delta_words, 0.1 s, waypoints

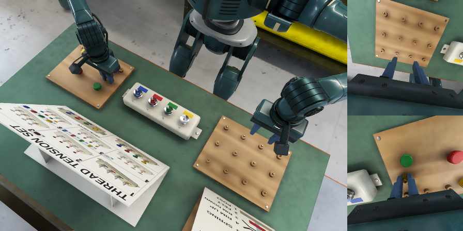R -216 677 472, 0 100 0, -85 0 52, 14. L 261 577 223, 0 100 1, -85 0 52, 42. Base. Camera 706, 2 90 44, 100 -3 0

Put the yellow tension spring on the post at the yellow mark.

R right 9 up 46 near 6 tipaway 0 close 7 B500500500
